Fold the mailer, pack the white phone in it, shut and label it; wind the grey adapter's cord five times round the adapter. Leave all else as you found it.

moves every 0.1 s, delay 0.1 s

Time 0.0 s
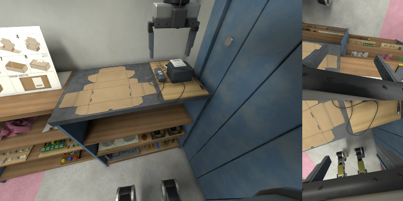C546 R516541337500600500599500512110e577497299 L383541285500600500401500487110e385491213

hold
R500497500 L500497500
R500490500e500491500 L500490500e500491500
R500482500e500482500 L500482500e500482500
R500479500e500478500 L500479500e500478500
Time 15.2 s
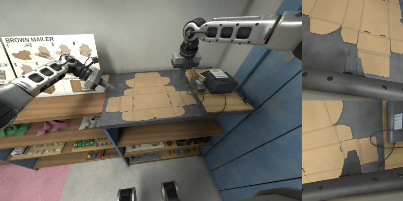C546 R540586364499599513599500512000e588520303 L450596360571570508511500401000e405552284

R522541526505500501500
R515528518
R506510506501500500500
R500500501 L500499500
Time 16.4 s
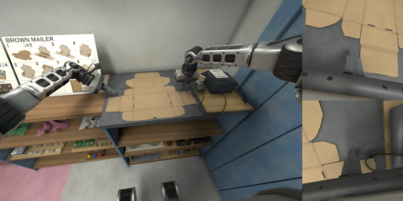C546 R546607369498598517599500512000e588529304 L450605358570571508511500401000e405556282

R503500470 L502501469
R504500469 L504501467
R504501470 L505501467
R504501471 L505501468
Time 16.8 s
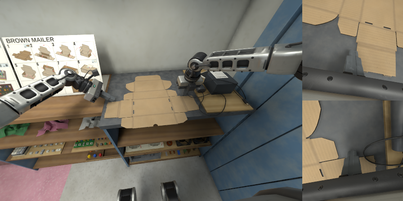C546 R547607356498598518599500512000e597528299 L451605345570571509512501401000e393558271

R503501474 L504501473
R502501480 L503501480
R501501489 L501501488
R501501496 L501501495
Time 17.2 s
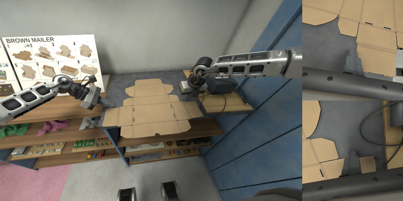C546 R548607348498598518599500512000e601527296 L452605336570571509512501401000e388558265

hold
hold
R496484492503500500540 L500489504500502493500
R491471482506500501540 L500479509501503487500
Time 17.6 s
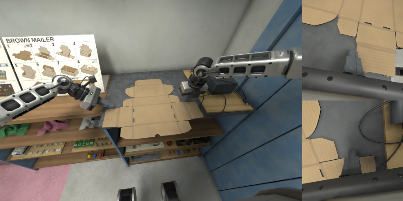C546 R548605346498598519599500512015e603526294 L452604336573568507511500401000e388558264

R482475473508500501540 L503479515502503485500
R475491464508500501540 L509486518501504485500
R471498461507500501500e496496503 L514494521501504484500
R471499459507500501500e490495508 L517499520501503486500
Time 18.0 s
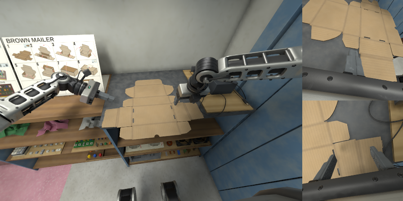C546 R538598331496595531599500512081e605523292 L456597344587549504505500400000e395562271

R470499459507500501500 L512501513501502491500
R470499460507500501500
R469502461507500501500
R467506463507500501500
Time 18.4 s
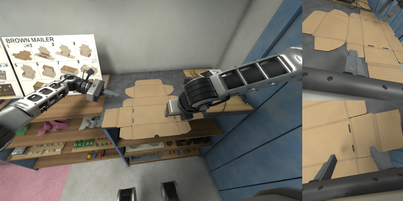C546 R526597316496592540599499512081e598522297 L459597347591542503503500400000e400564275

R466511466507500501500
R467515471507500502500
R478519482
R493523494
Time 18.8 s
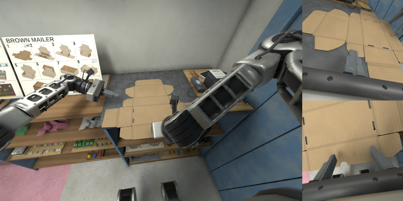C546 R512603302494587549599500513081e577529309 L459598347591542503503500400000e400564274

R500525502500500500500e494513502
R500523504 L502501500
R500514503 L513505502
L526509503
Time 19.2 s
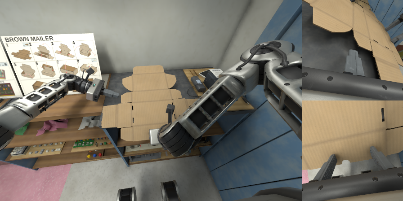C546 R512611303494587550599500512081e571535310 L460597347591542503503500400000e400564274

L532511504
L532510504
L532508504
R500498500 L530507504e516501508
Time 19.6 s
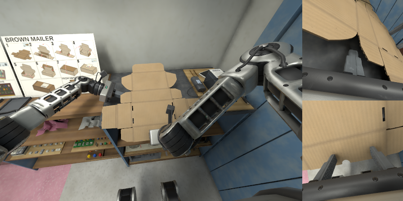C546 R512612303494587549599500512081e571535310 L475602349591542503503500400000e407567278

R500487498 L518504503
R500476498501500500500 L506501501
R499473506504500500500
R498477517507500501500
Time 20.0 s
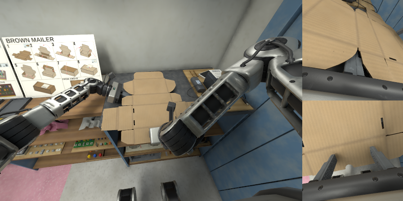C546 R512604303494585552599500512081e572531310 L480604349591542503503500400000e410568280

R498484528511500502500
R497491535515500502500
R497498538517500502500
R497504536516500502500
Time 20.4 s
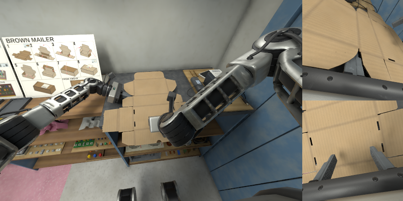C546 R511600317492573568599500512081e573529310 L480604349591542503503500400000e410568280

R499510522510500501500
R500514507505500500500
R499515501503500500500
R500516499502500500500
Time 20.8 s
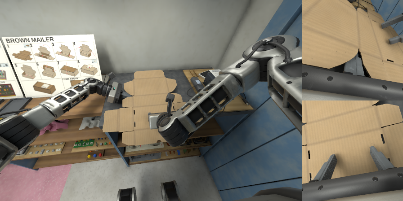C546 R510604323491565576599500512080e571532311 L480604350591542503503500400000e410568280

R500516499
hold
hold
hold
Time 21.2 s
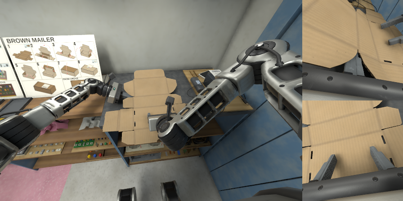C546 R510604324490561578599500512081e570535311 L480604350591542503503500400000e410568280

L504486496500501500500
L508473491500502500500
L508470484503503500500
L507475478507504500500
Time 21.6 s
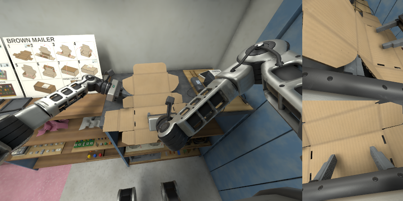C546 R510604324490561579599500512081e570534311 L481596346590543502501502400000e405566278

L507485475511506500500
L507495475513507500500
L505504477514507500500
L504509478514507499500
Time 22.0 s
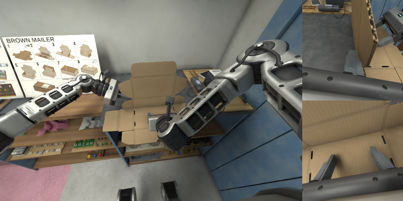C546 R510604324490561578599500512081e570535311 L483593335590543502492521403000e398567271

L504509479514508500500
L503508481512507501500
L498509492501501500500
L492509505489494500500
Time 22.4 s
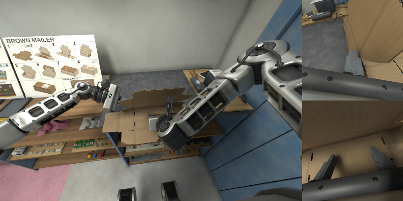C546 R510605324490561578599501512081e570535311 L484595329591542503487535407000e395569267

L487507515484490500500
L485508517483489500540
L482510518484489501540
L479512520486490502540
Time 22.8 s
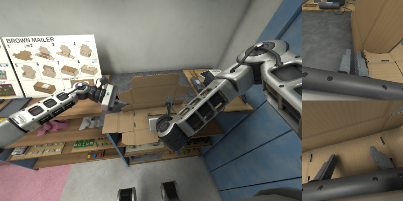C546 R510605324490561578599500512081e570535311 L479597335591542507501515401026e395568267

L478513523489493502529
L482509522492495502500
L491502502
L501496480
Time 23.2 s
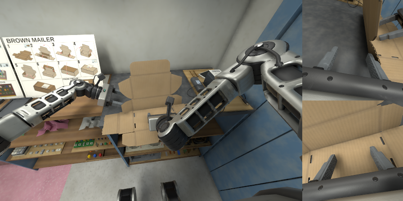C546 R510605324490561578599500512081e570535311 L471600343589545510510501401068e398567271

L514497475
L526499482
L532502492e506501507
L532503499499500500482e511501512
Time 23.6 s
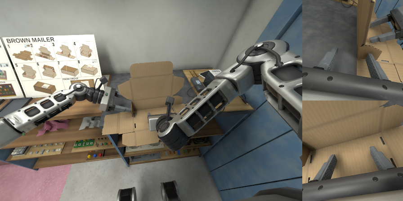C546 R510605324490561578599500512081e570535311 L480599334588546509510501401068e394567268

L521501497e506501506
L510499491500501499478e498500498
L504498490500501500500e495499496
L502499493500500500482e496499497
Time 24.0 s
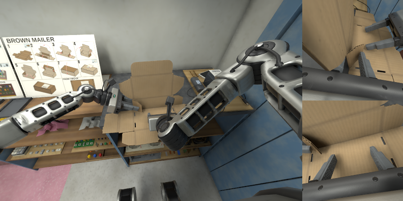C546 R510604324490561578599500512081e570535311 L486599331589545509510500401031e395567268

L501499499500500500500e499499499
L500500503
hold
L500500502500500500531
